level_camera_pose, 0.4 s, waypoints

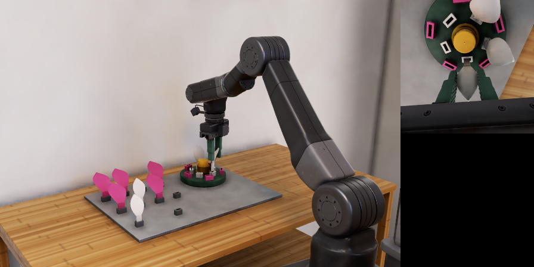R 57 521 1561, 2 100 -2, 59 0 81, 31. Base. Camera 1430, 0 27 96, 100 -1 0
R514630640502600498559500581031 B500500500

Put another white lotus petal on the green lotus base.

R514634640502600498559500581028
